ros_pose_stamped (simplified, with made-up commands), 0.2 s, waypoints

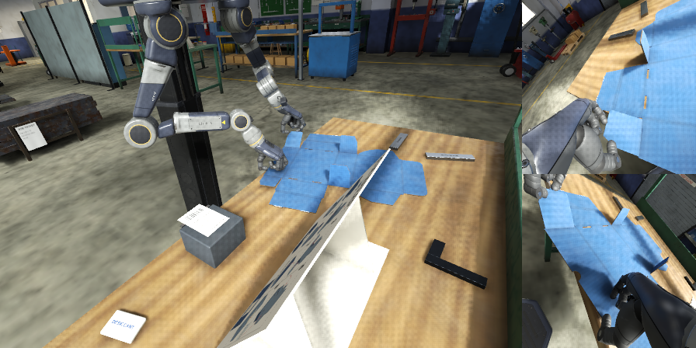R 310 -86 1, -8 -3 -100, 92 39 -9, 17, tips 17 25 106, 17 69 108, 6 43 74, -10 40 66, -22 39 60. L 312 165 44, -7 -7 -100, -74 -67 9, 18, tips 17 -24 107, 17 -71 107, 6 -44 74, -10 -40 66, -21 -39 60. Base. Camera 639 -867 521, -37 77 -53, 92 39 -8
right_pose: {position: {x: 0.3102, y: -0.0861, z: 0.0006}, orientation: {x: -0.550, y: -0.834, z: 0.036, w: 0.025}}
right_gripper: {position: 0.0167}
right_thumb: {thumb_x: 0.0167, thumb_y: 0.0247, thumb_z: 0.1064}
right_index: {index_x: 0.0170, index_y: 0.0693, index_z: 0.1075}
right_middle: {middle_x: 0.0062, middle_y: 0.0434, middle_z: 0.0744}
right_ring: {ring_x: -0.0104, ring_y: 0.0398, ring_z: 0.0662}
right_little: {little_x: -0.0216, little_y: 0.0390, little_z: 0.0599}
left_pose: {position: {x: 0.3119, y: 0.1649, z: 0.0442}, orientation: {x: 0.914, y: -0.403, z: -0.017, w: 0.044}}
left_gripper: {position: 0.0179}
left_thumb: {thumb_x: 0.0168, thumb_y: -0.0242, thumb_z: 0.1066}
left_index: {index_x: 0.0168, index_y: -0.0705, index_z: 0.1071}
left_middle: {middle_x: 0.0063, middle_y: -0.0437, middle_z: 0.0740}
left_ring: {ring_x: -0.0096, ring_y: -0.0401, ring_z: 0.0664}
left_little: {little_x: -0.0211, little_y: -0.0390, little_z: 0.0599}
base: {forward: 0.0000, left: 0.0000, turn_left: 0.000}

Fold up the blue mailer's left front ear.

right_pose: {position: {x: 0.3088, y: -0.0857, z: -0.0034}, orientation: {x: -0.550, y: -0.834, z: 0.041, w: 0.029}}
right_gripper: {position: 0.0190}
right_thumb: {thumb_x: 0.0168, thumb_y: 0.0246, thumb_z: 0.1064}
right_index: {index_x: 0.0160, index_y: 0.0738, index_z: 0.1103}
right_middle: {middle_x: 0.0061, middle_y: 0.0437, middle_z: 0.0743}
right_ring: {ring_x: -0.0104, ring_y: 0.0399, ring_z: 0.0661}
right_little: {little_x: -0.0210, little_y: 0.0389, little_z: 0.0597}
left_pose: {position: {x: 0.3074, y: 0.1418, z: 0.0589}, orientation: {x: 0.848, y: -0.527, z: -0.027, w: 0.045}}
left_gripper: {position: 0.0148}
left_thumb: {thumb_x: 0.0174, thumb_y: -0.0244, thumb_z: 0.1065}
left_index: {index_x: 0.0177, index_y: -0.0636, index_z: 0.1055}
left_middle: {middle_x: 0.0062, middle_y: -0.0437, middle_z: 0.0735}
left_ring: {ring_x: -0.0097, ring_y: -0.0403, ring_z: 0.0659}
left_little: {little_x: -0.0209, little_y: -0.0390, little_z: 0.0600}
